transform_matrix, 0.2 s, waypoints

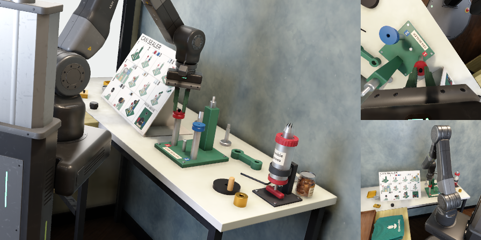R 347 -288 145, 0 0 -100, -17 98 0, 17. Base. Camera -1194 -546 642, 93 15 -33, 21 -97 14
matrix: -0.985 -0.173 0.001 0.347 -0.173 0.985 0.003 -0.288 -0.001 0.003 -1.000 0.145; gripper: 0.017
base: 0.000 0.000 0.000

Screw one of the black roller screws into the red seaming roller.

matrix: -0.767 -0.642 -0.002 0.347 -0.642 0.766 0.004 -0.287 -0.001 0.004 -1.000 0.144
base: 0.000 0.001 0.000
